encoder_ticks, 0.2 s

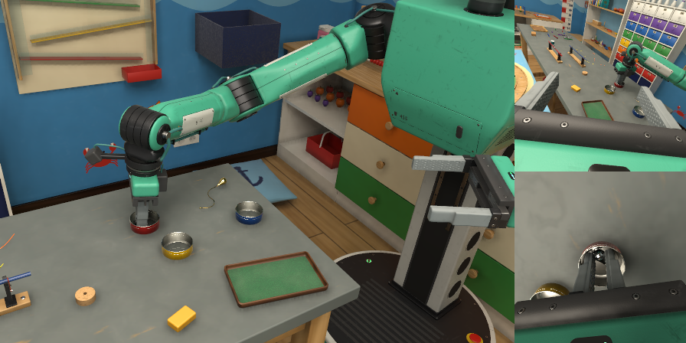R joints 63 19 -49 61 -132 99 48, 767 -212 796, 8 -3 -100, -35 -94 0, 15. L joints 11 37 9 135 -108 54 -6, 531 239 1046, 73 -68 -7, -67 -73 7, 110. Torso joints 539. Camera 1083 517 1386, -55 -66 -51, -79 61 7
2770,2264,1490,2743,546,3173,2600,15,2173,2473,2150,3584,822,2658,1984,110,539

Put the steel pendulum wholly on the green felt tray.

2782,2265,1491,2746,552,3187,2595,11,2172,2473,2150,3584,822,2657,1984,110,539
